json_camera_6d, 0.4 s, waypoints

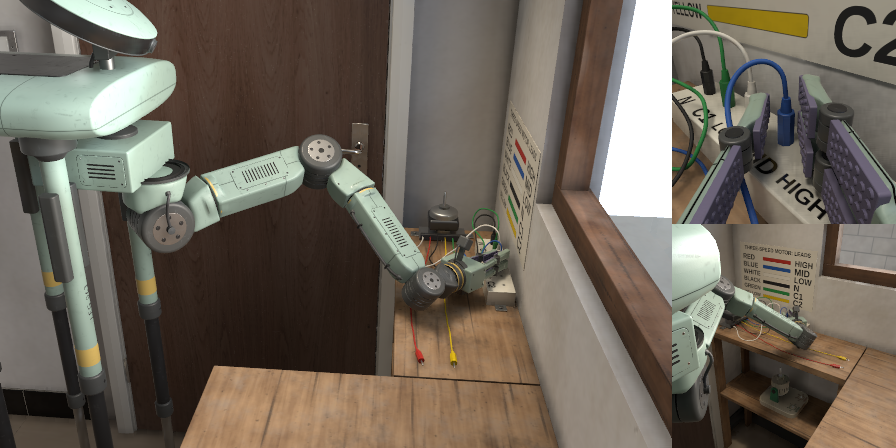R 363 76 1512, 76 -23 61, 65 32 -69, 20. Base. Camera 769, 1 -91 -42
{"arm": {"position": [0.363, 0.076, 1.512], "rotation": [0.039, -0.919, -0.393, 0.654, 0.321, -0.685], "gripper": 0.020}, "base": [0.000, 0.000, 0.000]}

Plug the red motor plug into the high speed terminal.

{"arm": {"position": [0.300, 0.074, 1.428], "rotation": [0.219, -0.969, -0.110, 0.817, 0.244, -0.522], "gripper": 0.020}, "base": [0.000, 0.000, 0.000]}
